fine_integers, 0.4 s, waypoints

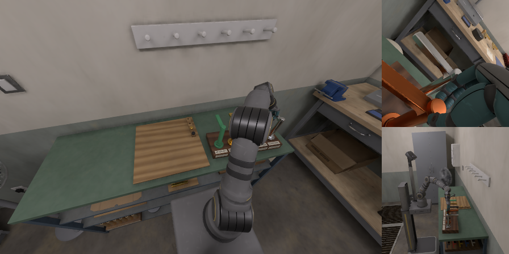R 391 -394 210, -5 -2 -100, -9 -100 3, 17, tips 12 23 105, 18 54 106, 3 52 105. Base. Camera 16 138 688, 66 -18 -73, -26 -97 0
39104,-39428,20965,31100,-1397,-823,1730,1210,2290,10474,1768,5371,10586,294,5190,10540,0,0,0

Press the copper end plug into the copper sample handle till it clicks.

37910,-39689,21134,31292,-1397,-207,287,1471,4056,9959,1691,4080,10175,346,4626,10326,-1,1,1
